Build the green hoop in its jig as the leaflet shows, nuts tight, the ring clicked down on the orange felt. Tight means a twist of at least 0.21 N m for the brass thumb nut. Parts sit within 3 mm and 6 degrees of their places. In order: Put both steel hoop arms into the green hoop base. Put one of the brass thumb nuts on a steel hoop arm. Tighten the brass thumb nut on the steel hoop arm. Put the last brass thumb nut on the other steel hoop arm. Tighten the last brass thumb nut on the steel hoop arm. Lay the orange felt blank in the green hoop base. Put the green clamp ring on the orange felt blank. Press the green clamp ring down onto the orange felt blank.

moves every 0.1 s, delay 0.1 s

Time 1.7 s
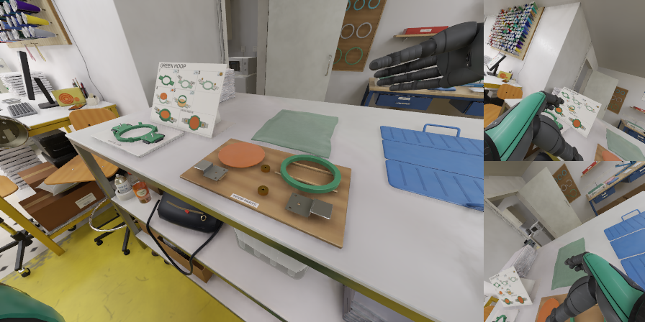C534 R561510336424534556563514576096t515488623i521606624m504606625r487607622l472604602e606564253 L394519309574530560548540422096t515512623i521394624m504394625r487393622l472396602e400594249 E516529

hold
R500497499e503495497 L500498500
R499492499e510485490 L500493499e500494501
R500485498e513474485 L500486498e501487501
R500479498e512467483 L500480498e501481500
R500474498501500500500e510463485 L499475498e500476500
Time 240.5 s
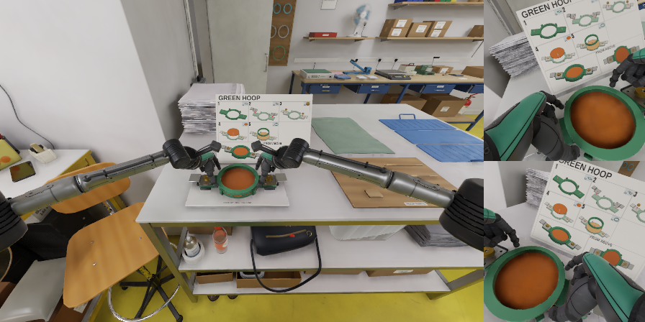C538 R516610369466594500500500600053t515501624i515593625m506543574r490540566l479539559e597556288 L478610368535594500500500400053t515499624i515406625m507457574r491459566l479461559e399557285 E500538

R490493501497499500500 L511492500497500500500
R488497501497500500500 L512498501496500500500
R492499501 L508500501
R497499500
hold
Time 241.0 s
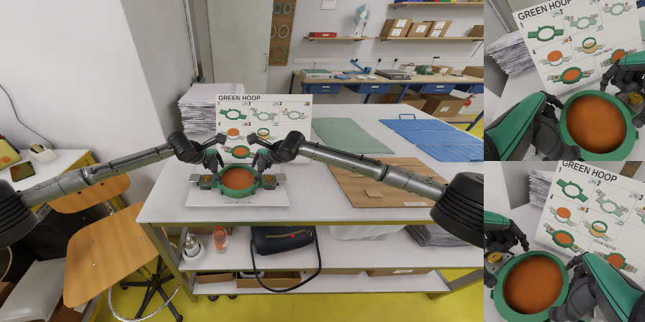C538 R512607369465594496498504600053t515500624i515594625m506543574r490540566l479539559e594555290 L482607368535594496501495400054t515500624i515406625m506457574r491459566l479461559e402556287 E500538

hold
hold
R501503500500500499500t500503500i500497500 L500503499t500496500i500501500
R502506500 L499506499t500493500i500505500
R501507500t500504501i500497501m500500499r500500499 L499507499i500505500
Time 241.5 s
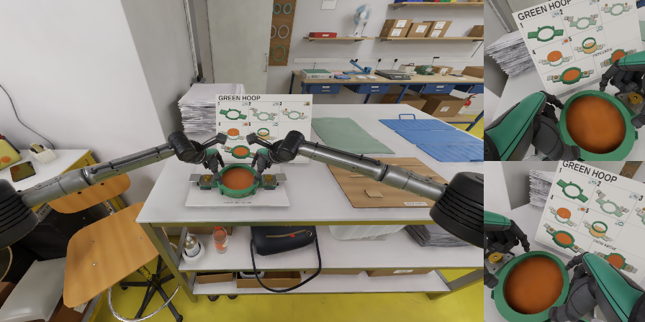C538 R512607369466594496499504600053t515501624i515593625m506543574r490540566l479539559e594555290 L482607368535594496501496400053t515499624i515406625m506457574r491459566l479461559e402556287 E500538

R501506500t500504500i500496500m500501500 L499506499i500505500
R500505500i500497500m500500499 L500505499t500497500i500502500m500500499
R500506499t500502500 L500505499r500500499l500500499
R500507499t500501500i500496500r500500499l500500499 L500507500t500500501i500504500m499500500r499500500l500500501
R500508499t500501500m500500499 L500508500m500500501l500500501
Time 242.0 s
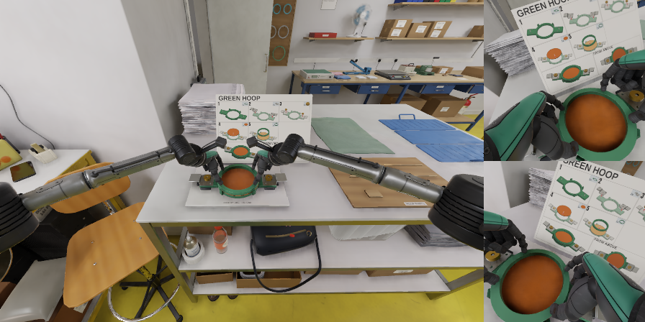C538 R512610370466594497498503600046t515506624i515590625m506544574r490540566l479539559e594556290 L482609368535594497501496400044t515492624i515410625m507457574r491459566l479461559e402557287 E500538

R500510500 L500510500i500505500
R500511500 L500511499
R500511499t500502500i500495501 Lt500501500i500505501l500500499
Rt501501500i500497501m500500502r500500501l500500501 Li500504501m500500499
Ri500496501 Lm500500498r500500499
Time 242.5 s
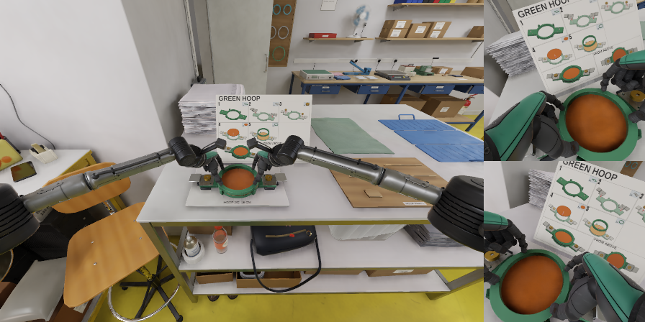C538 R513610370466594498499501600045t515507624i515590625m506544573r490540565l479539558e594557291 L482610369535594498501498400044t516492625i515411625m506457575r490459566l478461560e402558288 E500538

Ri500495501 L501511499497500501500l501500499
Ri499494501
Ri499493501
R500501503500500500500t501500501 L500501503500500500500r500500499
Rt500500501i500492500
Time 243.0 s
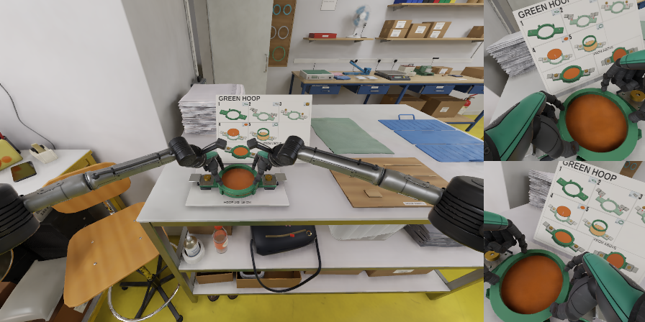C538 R513610370466594499499501600045t516507624i515590625m506544575r490540566l479539559e594557291 L482610369535594499501498400044t516493625i516411625m507457573r490460565l479461559e402558288 E500538

R500502502i499493500
R500502499498500500500
hold
R500500499t499496499i500503500 L500500499
R500493499500500500500i500504500 L500493499t500501500i500499500r500500501
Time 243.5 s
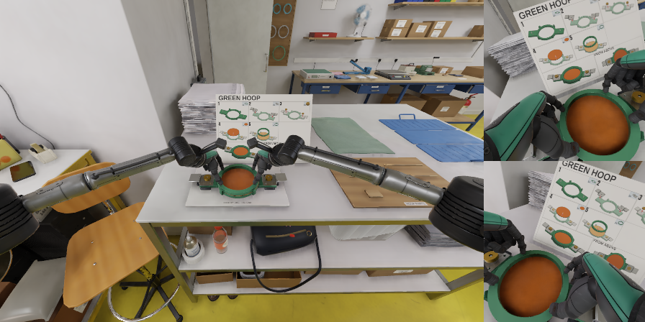C538 R513610370466594499499501600043t516507625i514585626m506544575r490540566l479539559e594557290 L482609369535594499501499400044t516494625i515414626m507457573r490460564l479461558e402558287 E500538

R503488500501500500500i500505500 L497487499501500500500t500503500i500496500m500500501l500500501
R510488500i501504500 L491487500t500504500i500495500m500500502r500500502
R514496499501500500500 L486495499502500500500
R512506499502500500500 L489506499502500500500
R505513499502500500500 L494513499502500500500
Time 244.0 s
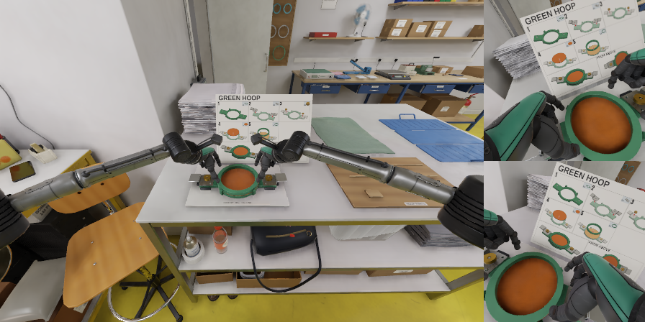C538 R516606370466594500499499600050t515502624i515590626m506544575r490540566l479539559e597556288 L478606369535594501501500400049t515497625i515410626m506457574r490460566l479461559e399556285 E500538

R499512500 L501512500
R496507500501500500500 L504508501
R496503500
hold
L500499499
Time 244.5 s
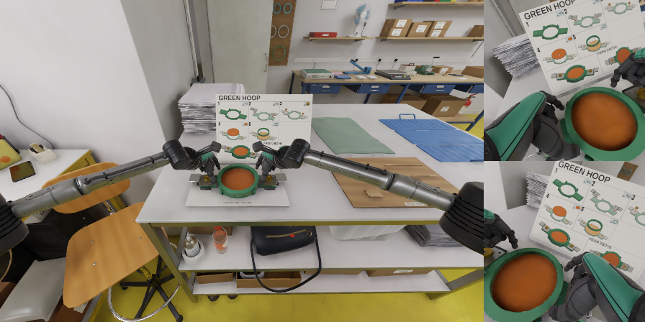C538 R516611370466594502499497600050t515502624i515590626m506544575r490540566l479539559e597558287 L478610369535594502501502400050t515498625i515409626m506457575r490460566l479461559e399558284 E500538

hold
R500501499 L501501499
R497506498 L504505498
R494509496 L507508497
R494506497 L507506497t500501500i500499500
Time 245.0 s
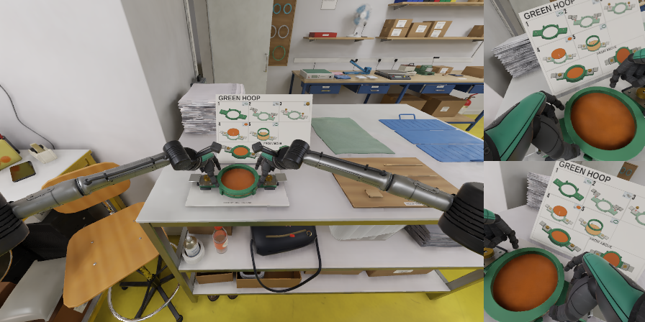C538 R516611370466594502499497600050t515502624i515591626m506544575r490540566l479539559e597558287 L479611369535594502501502400050t515498625i515409626m506457575r490460566l479461559e399559284 E500538

R495503498 L506504498t501499500i500501500m500500499r500500499
Ri501498500 Lt502499500l500500499
R497501499t503501501 Lm500500498r500500498
R497500499t504501501 L503501499
R497499499i502497500 L503500499
R496498499 L504498499
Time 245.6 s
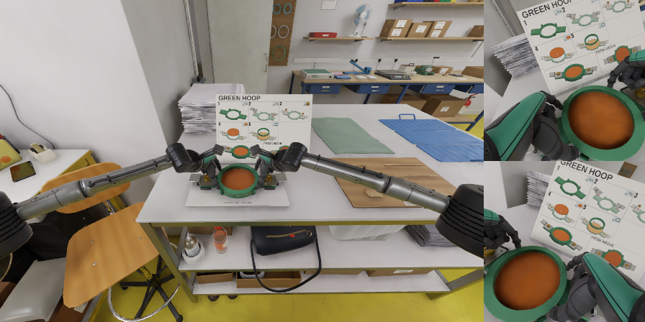C538 R515613369466594503499497600052t513501624i514593625m506544575r490540566l479539559e596559287 L480612368534594503502502400053t512499624i513407625m507457573r490460564l478461559e400559284 E500538

R496497499t505502501i502497501 L504497499
R496495499i502497501 L504497499
Ri502496501 L504496499
Rt504501500m500500499
Rt502500500i501497501r500500499
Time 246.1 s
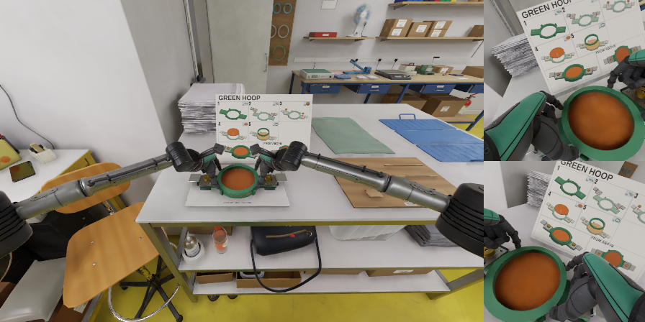C538 R515612369466594502499497600052t513501625i514592625m506544575r490540566l479539559e596559287 L480611368534594503502502400053t512500624i513407625m507457573r490460564l478461559e400559284 E500538

Rm500500498l500500499
R496496498
R498496498 L502497499
R501497499t503499500i502500500 L499498498t503500501i502500501
R503495499t503496500i502504500m500500501r500500501l501500501 L496495498t503503501i502496501m500500501r500500501l501500501
R504485498t502495500i501506500m500500502 L496486498t502505500i501495500m500500502r500500502
R507474496501500501500i500506500l500500501 L494475496501500499500
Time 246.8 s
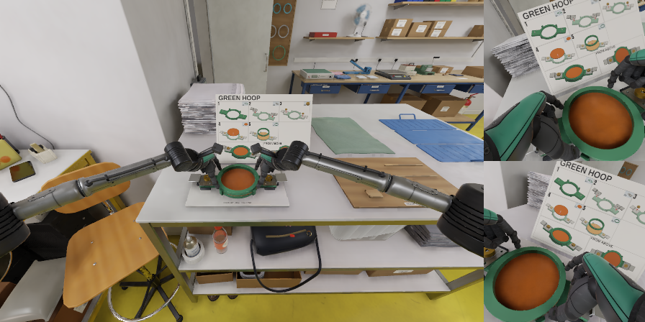C538 R515611369466594502499497600054t515499624i515593626m506544573r491540565l479539559e597559287 L479611368535594503501502400055t514501625i515405626m507457573r490460565l478461559e399559284 E500538

R515466487504499505500t500498500 L486466487505501496500
R523464477507499508500 L476463477508502492500i500499500
R530464470509499511500i500499500 L470464469510503490500
R532465467510498512500 L469465467510503489500
R532468468510498512500 L469468467510503489500
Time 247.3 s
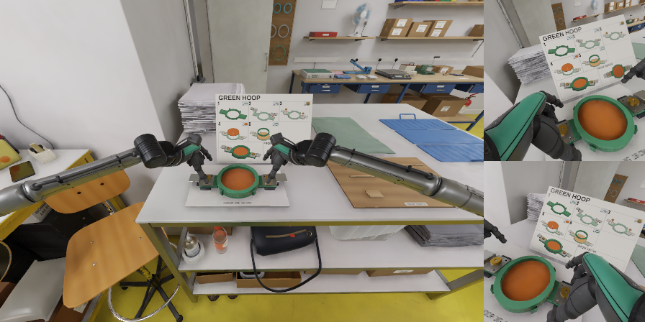C538 R524595361457589510499488599061t515495624i515599626m506544574r491540566l478539560e610554276 L470595360543589511500512401061t515505624i515401625m506457574r490460566l479461560e386553272 E500538

R529472472509498510500 L471472471509502489500
R522479479506498508500 L478479479507502492500
R514486487503499505500 L486486487504502495500
R506494494501499503500 L494494495
R502499499
